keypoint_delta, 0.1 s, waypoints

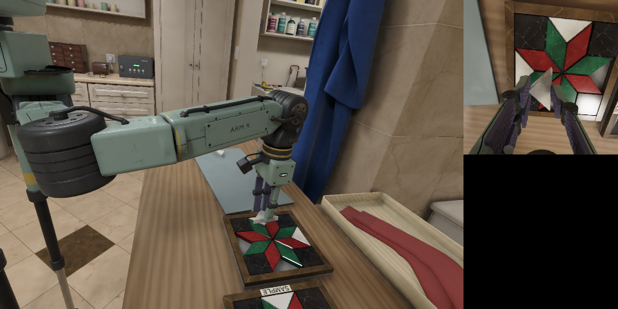R 115 342 465, 0 100 1, 33 1 -95, 29. Base. Camera 422, 4 40 91, 99 -10 0

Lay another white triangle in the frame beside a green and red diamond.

R532514420504501491499500504
